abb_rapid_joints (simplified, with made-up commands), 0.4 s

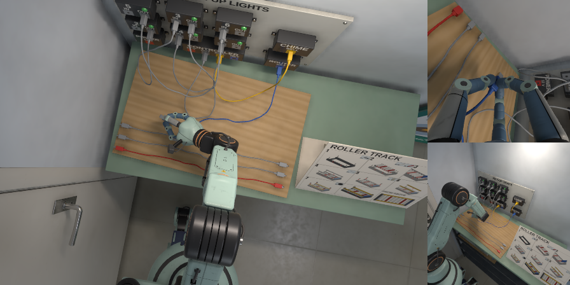R joints 2 27 119 -87 -54 90, 481 185 973, 31 80 -51, 90 -8 43, 6, tips 0 -15 146, 4 2 141, -11 8 146. Torso joints 270. Base. Camera 347 27 2015, 8 -1 -100, 17 -98 2
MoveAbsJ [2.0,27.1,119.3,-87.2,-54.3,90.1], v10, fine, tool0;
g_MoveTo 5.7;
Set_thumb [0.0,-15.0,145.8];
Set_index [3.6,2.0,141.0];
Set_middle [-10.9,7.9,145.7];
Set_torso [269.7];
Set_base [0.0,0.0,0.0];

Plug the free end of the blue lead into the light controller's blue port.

MoveAbsJ [10.3,22.1,127.1,-76.2,-53.2,86.3], v300, fine, tool0;
g_MoveTo 0.0;
Set_thumb [0.0,-2.8,139.7];
Set_index [2.5,1.9,139.9];
Set_middle [-2.1,-7.3,137.7];
